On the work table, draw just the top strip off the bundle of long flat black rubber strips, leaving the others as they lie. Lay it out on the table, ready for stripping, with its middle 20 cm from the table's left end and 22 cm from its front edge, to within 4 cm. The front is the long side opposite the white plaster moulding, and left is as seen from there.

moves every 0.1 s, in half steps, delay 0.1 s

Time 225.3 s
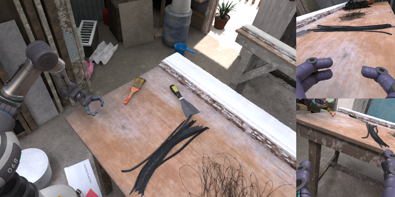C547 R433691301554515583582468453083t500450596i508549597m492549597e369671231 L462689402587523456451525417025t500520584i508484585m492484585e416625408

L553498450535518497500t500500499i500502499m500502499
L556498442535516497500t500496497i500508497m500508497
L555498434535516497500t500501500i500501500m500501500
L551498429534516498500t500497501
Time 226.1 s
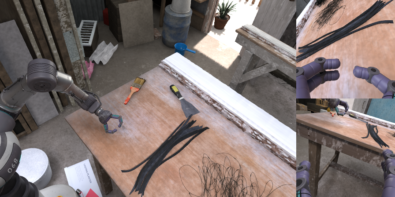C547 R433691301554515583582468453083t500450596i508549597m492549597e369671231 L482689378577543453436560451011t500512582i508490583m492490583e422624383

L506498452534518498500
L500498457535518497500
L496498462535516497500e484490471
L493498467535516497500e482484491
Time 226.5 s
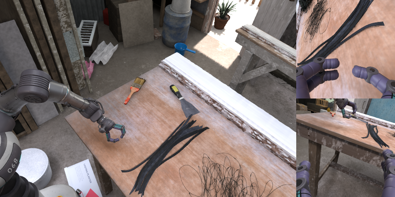C547 R433691301553515583582468453083t500450596i508549597m492549597e369671231 L484689366571555456433571480014t500513584i508488585m492488585e419622370

L492498471532516497500e484486498
L490500473534516498500e484488498
L490498473535518497500e485488496
L492498474535518497500e487490498
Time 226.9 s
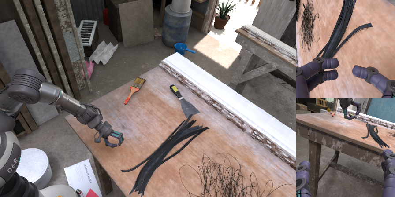C547 R433691301554515583582468453083t500450596i508549597m492549597e369671231 L482689360568562462433575503014t500513584i508487585m492487585e417620369

L494498475534516498500e490492497
L494500478534516498500e490494493
L497498478534516498500e493496492
L501500478535518497500e498500493
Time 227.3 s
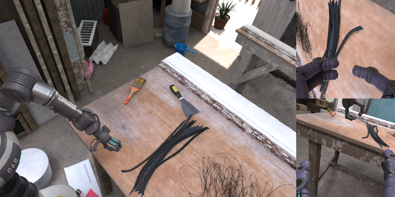C547 R433691301553515583582468453083t500450596i508549597m492549597e369671231 L481688354565571472438571533014t500513584i508487585m492487585e414618368

L507500480535518497500
L514502481534516498500
L526504479534516498500
L533504480534516495500
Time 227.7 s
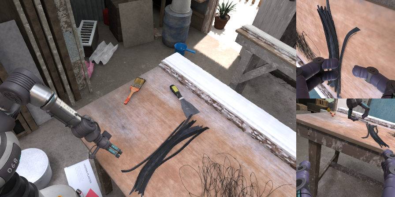C547 R433691301554515583582468453083t500450596i508549597m492549597e369671231 L483689350564575483445560558014t500513584i508487585m492487585e417620370

L542502481534516495500
L547504481534516498500
L554506485532516497500
L554506488530514497500
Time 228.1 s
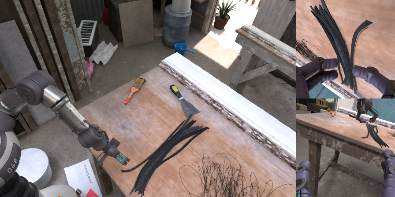C547 R433691301554515583582468453083t500450596i508549597m492549597e369671231 L492690346564577494454544577014t500513584i508487585m492487585e425628373

L546504489524512498500
L533502493516508499500
L517500498508504499500
L506500499
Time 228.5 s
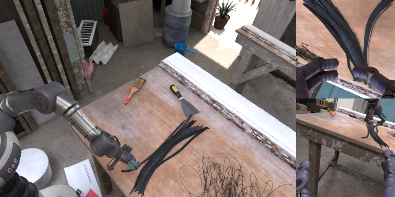C547 R433691301554515583582468453083t500450596i508549597m492549597e369671231 L500691345564576501460533586014t500513584i508487585m492487585e430635371

hold
hold
L512510504500498503500
L526522509498496506500
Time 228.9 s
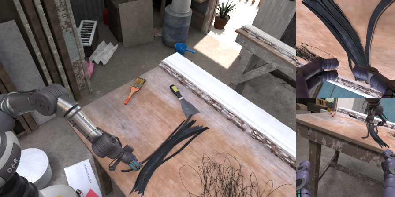C547 R433691301553515583582468453083t500450596i508549597m492549597e369671231 L501691345565576501461532586014t500513584i508487585m492487585e431637371

L536532512498494509500
L538534513498492509500
L532530511498492509500
L523522510498494506500
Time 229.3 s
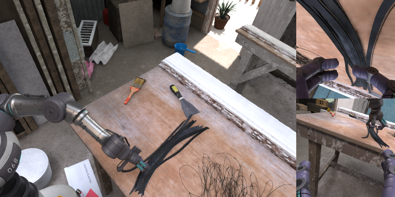C547 R433691301554515583582468453083t500450596i508549597m492549597e369671231 L508697347560580503455530584014t500513584i508487585m492487585e435648371

L514512505
L506502502500500500500
L500498500
hold
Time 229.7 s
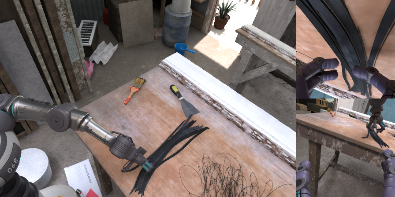C547 R433691301553515583582468453083t500450596i508549597m492549597e369671231 L511700348558582504452529583014t500513584i508487585m492487585e436656369

hold
Lt500502500i500499500m500499500
L502502501i500498500m500498500
L502506501
L500508503
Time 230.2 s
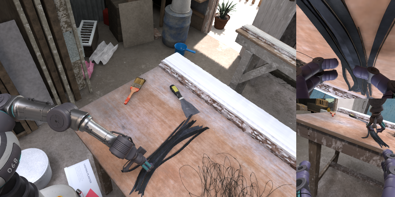C547 R433691301553515583582468453083t500450596i508549597m492549597e369671231 L511700348558582504452529583017t500514584i508486585m492486585e436656369

L500508503
L502508501
L500508500
L500506500
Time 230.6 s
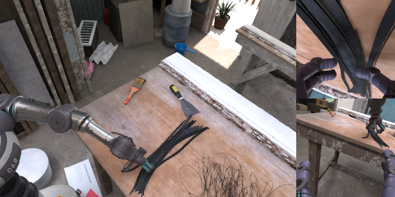C547 R433691301553515583582468453083t500450596i508549597m492549597e369671231 L511702349558582504452529583018t500515584i508485585m492485585e436658368

L500506500
L500508500
L499506502
L499506502
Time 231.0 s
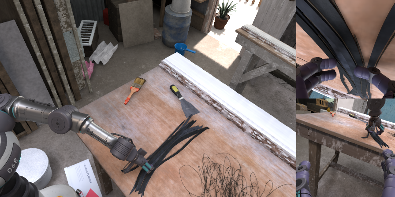C547 R433691301553515583582468453083t500450596i508549597m492549597e369671231 L511704349558582504452529583018t500515584i508485585m492485585e436659368

L500506500
L500506500
L500506500
L500506500
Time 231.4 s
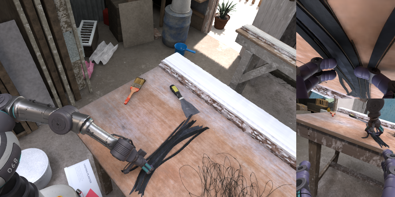C547 R433691301553515583582468453083t500450596i508549597m492549597e369671231 L511705349558582504452529583018t500515584i508485585m492485585e436659368

L500508500
L500510500t500501501
L500500500
Lt500502502
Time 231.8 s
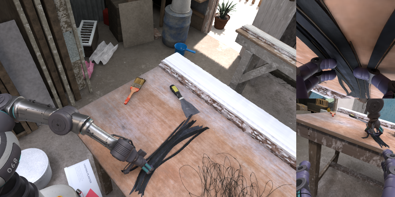C547 R433691301553515583582468453083t500450596i508549597m492549597e369671231 L511706349558581504452529583017t500514583i508485585m492485585e436660368

Lt500502502
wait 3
Lt500500501i500501500m500501500
L500502500t500496500i500505500m500505500
hold
Lt500496500i500505500m500505500
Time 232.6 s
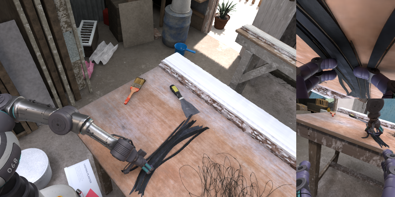C547 R433691301554515583582468453083t500450596i508549597m492549597e369671231 L511705349558582504452529583016t500514584i508487585m492487585e436660368

Lt500497500i500505500m500505500
Lt500497500i500505500m500505500
Lt500497500i500505500m500505500
Lt500496500i500506500m500505500
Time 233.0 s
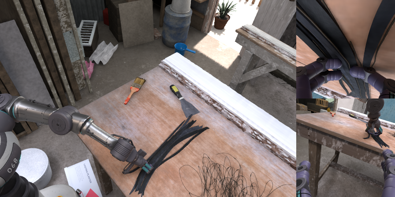C547 R433691301553515583582468453083t500450596i508549597m492549597e369671231 L511705349558582504452529583007t500510584i508491585m492493585e436660368

Lt500496500m500505500
Lt500496500i500501499m500505500
Lt500496500i500500499m500505500
Lt500496500m500505500
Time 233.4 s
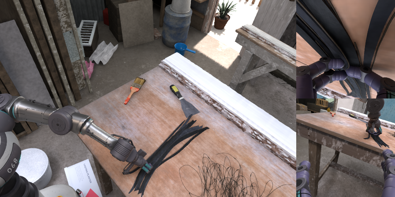C547 R433691301553515583582468453083t500450596i508549597m492549597e369671231 L511705349558582504452530583000t500506584i508493585m492498585e436660368

Lt500496500
Lt500495499
Lt500495499
Lt500499498m500502498
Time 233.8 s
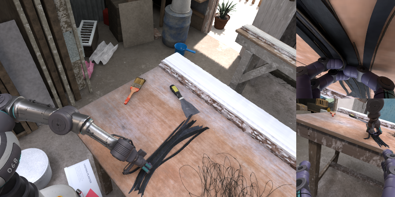C547 R433691301553515583582468453083t500450596i508549597m492549597e369671231 L511705349558582504452529583000t500502585i508492585m492501586e436660368

Lt500498498i500503499m500504498
L500496500
L500492500m500503498
L500486500
